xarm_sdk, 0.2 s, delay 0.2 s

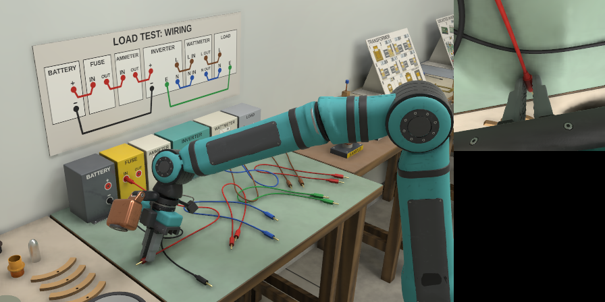R 710 207 17, 12 40 -91, -96 29 0, 11. Camera 106 1005 742, 40 -82 -42, -90 -44 0
arm.set_servo_cartesian([710.2, 207.2, 17.1, 179.9, 25.0, -107.0])
arm.set_gripper_position(83)

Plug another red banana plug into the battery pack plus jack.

arm.set_servo_cartesian([725.8, 195.8, 75.6, 179.8, 25.0, -117.4])
arm.set_gripper_position(0)
